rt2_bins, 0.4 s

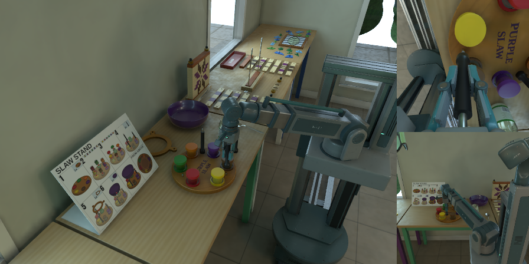R 364 -431 140, 1 0 -100, -10 -99 0, 16. Base. Camera 1331 -120 971, -74 -35 -58, -43 91 0

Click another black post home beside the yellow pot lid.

0 128 128 93 128 128 128 235 128 128 128
